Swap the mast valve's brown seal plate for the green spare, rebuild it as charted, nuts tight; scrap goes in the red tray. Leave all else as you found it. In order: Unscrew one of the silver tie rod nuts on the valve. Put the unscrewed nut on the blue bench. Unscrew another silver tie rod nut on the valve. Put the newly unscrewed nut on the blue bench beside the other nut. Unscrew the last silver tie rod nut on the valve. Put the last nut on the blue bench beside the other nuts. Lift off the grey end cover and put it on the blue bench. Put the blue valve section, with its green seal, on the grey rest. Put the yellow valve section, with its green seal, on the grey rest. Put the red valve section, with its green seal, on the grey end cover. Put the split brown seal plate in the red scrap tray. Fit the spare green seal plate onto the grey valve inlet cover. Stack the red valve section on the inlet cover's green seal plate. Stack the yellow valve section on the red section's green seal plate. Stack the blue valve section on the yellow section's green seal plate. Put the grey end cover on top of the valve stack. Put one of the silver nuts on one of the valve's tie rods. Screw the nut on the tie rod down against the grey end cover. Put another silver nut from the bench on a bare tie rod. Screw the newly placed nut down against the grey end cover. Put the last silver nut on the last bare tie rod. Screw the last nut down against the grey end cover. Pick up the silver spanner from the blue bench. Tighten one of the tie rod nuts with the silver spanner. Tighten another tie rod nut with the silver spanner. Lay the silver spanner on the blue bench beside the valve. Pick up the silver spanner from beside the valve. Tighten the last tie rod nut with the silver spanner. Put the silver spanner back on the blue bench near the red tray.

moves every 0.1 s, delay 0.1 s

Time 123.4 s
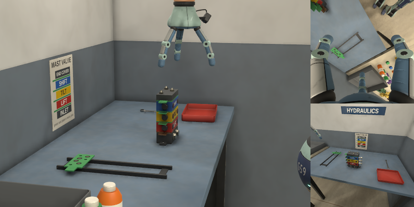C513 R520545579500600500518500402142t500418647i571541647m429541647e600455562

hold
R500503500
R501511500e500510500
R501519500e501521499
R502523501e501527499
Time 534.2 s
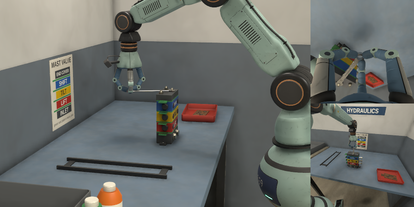C513 R476585663500600504487496599014t500480632i512502631m488506631e548496620

R501500506
R501500510500504500500
R501500513500506500500
R501501511501505500500
hold
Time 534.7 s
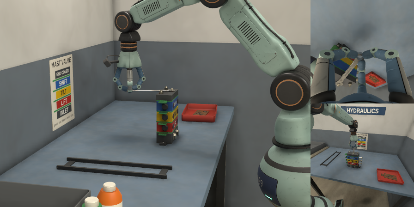C513 R476585665501600504493496600014t500480632i512502631m488506631e548497621

hold
R502500509500502501500
R502500512500505501500
R502501511
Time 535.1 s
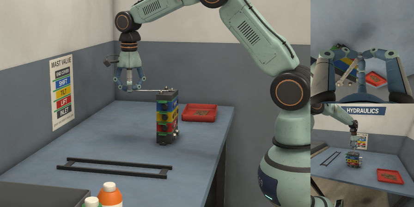C513 R476585666500600504497496600014t500480632i512502631m488506631e548497622

hold
hold
R502500509500502500500
R502500511500504500500
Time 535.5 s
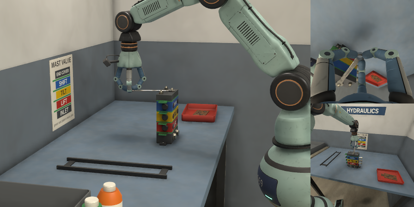C513 R476585667500600504499496600014t500479632i512502631m489505631e547497622

Rt500517491i485496487m514493487
hold
hold
R501500496500491500500
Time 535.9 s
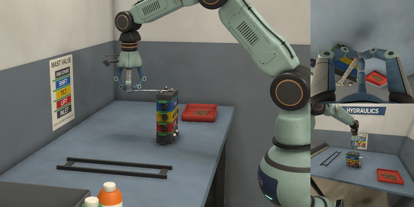C513 R476585667500600504501496600014t500478633i511502629m489504631e547497622

R499500484500482500500
R496500485500486500500
R492499491
R488494495t500513491i487491488
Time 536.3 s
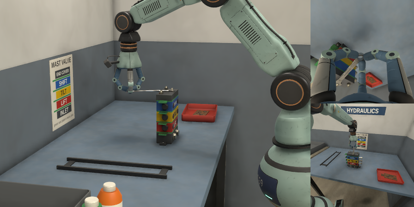C513 R475584662500600504484496599013t500482632i510506630m487507632e547496620

R488488496
R492479497
R496473499
R499474500t500509495i492492493m513492488
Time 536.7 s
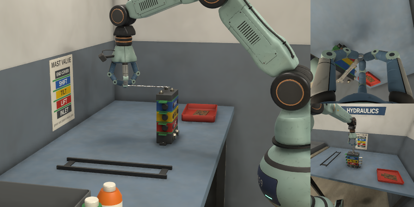C513 R471576661499600504484496599013t500483631i510506629m488508632e547496619

R500479498500499500500m512492489
R501485486500493500500t500510494i490491491m514491486
R503488473500485499500t500511493i488490489m516490484
R505494461500479499500t500512493i487490488
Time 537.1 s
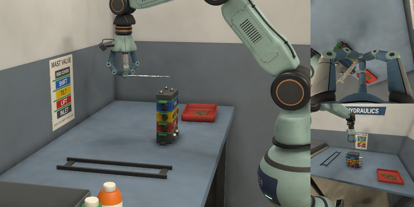C513 R472569655499600504472496596013t500482631i510506629m488508632e550493616

R505499454500475500500
R505501451500473500500
R506501453500473499500
R506501457499476499500
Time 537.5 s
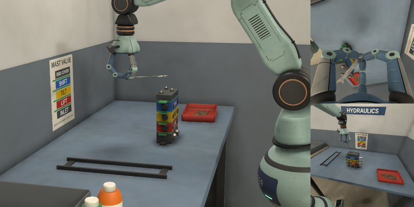C513 R475569634498600504437495577013t500483631i510506629m488508632e557487606

R504500464499480500500
R503500473499485500500
R502500483500491500500
R501500492500495500500
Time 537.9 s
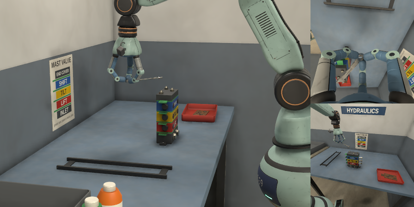C513 R477569622496600503421495561013t500483631i510506629m488508632e561485602

hold
hold
hold
R500505500501501501500
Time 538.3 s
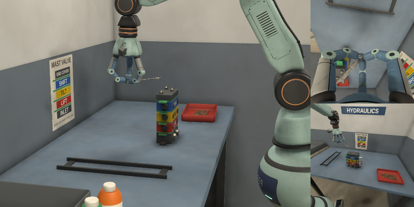C513 R477569621496600503420495559013t500483631i510506629m488508632e561485602

R500511500502502502500t500511494
R500517499504503504500
R500521499505504506500
R500522499504503504500
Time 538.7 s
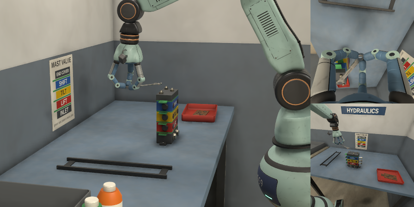C513 R477576621491599508423488562013t500482631i510506629m488508632e562484601

R500521500
R500517500t500510496i489491490m515491485
R500513500t500507498i492492493m512493488
R500507500
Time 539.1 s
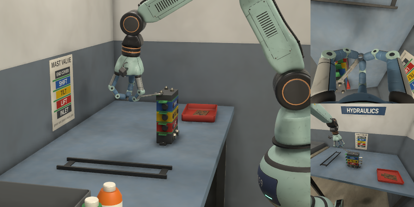C513 R476584621490599510424486563013t500482632i510506630m488508632e560485601

hold
R500500500500500501500
hold
hold
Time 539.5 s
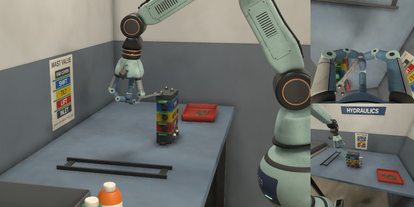C513 R477585621489599510424485563013t500482633i511505630m489508631e560485601

hold
hold
R501500501
R502500503500501500500
R502499504
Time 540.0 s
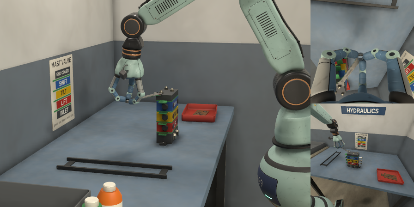C513 R477585622489599510424485563014t500482633i511505630m489508631e561485601

R502499504
R502500504
R503500504t500509495i489493491m513492487
R503500503t500511494i487492489m514491485
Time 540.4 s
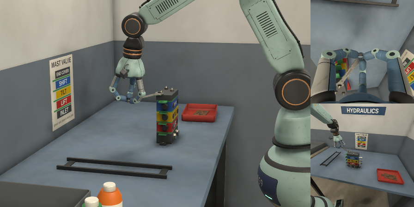C513 R477585623489599510424485564014t500482633i511505630m489508631e561485602

Rt500512493i485491487m515490483
hold
hold
R501500501500501499500
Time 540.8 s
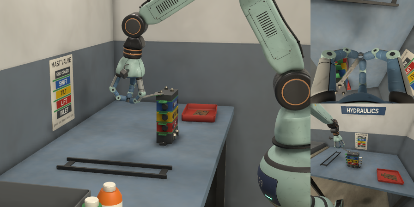C513 R477584623489599510425485564013t500482632i512505630m489508631e561485602

R498500500
R496501500500502500500
R496500500
R498500500500501500500
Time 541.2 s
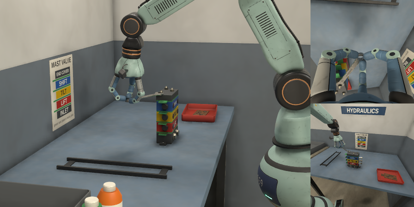C513 R476585623489599510426486566013t500482632i511505629m489508631e560486602

R499500500
hold
hold
R500500497
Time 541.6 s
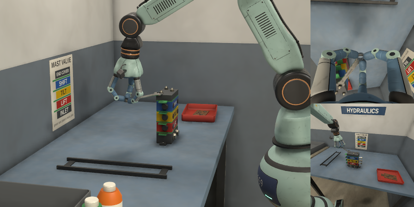C513 R476585623490599510427486566013t500482632i511505629m489508631e559486602

R500500495500501500500
hold
R500500499
hold
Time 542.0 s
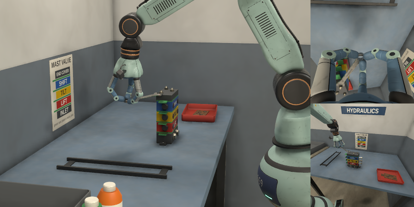C513 R476585622490599510427486567013t500482632i511505629m489508631e559486601

hold
R499500502
R499500504
R500500504i485492488
R502500504
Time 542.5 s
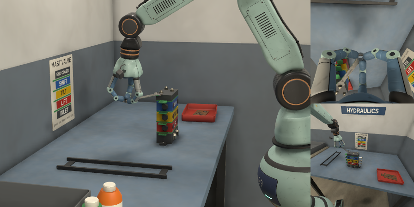C513 R475585623490599510427486567013t500482632i511505629m489508631e559486602

R502500503
R502500503
hold
hold
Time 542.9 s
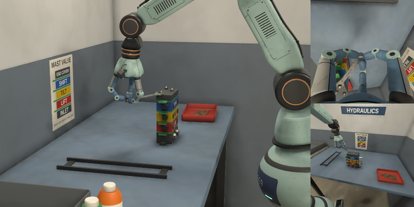C513 R476585624490599510427486567013t500482632i511506630m489508631e559486602

R502499505501501500500
R502499510500503500500
R498500515500508500500
R493501521500514500500
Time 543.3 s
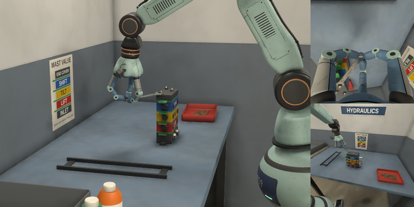C513 R474584626490599511432485571013t500482632i512506630m490508631e558486603

R490501527500520499500
R488500531501524499500t500514491i484492489m512490488
R490500536501527500500
R493500542500530500500
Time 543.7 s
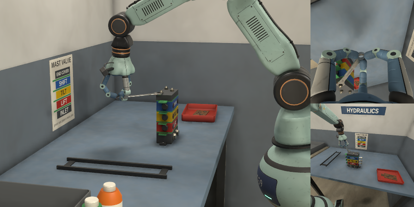C513 R467585638495599514460485591013t500483632i513506630m492508631e550492608

R497500547500533500500
R502501549501535500500
R509501547501534499500
R514500543500531499500
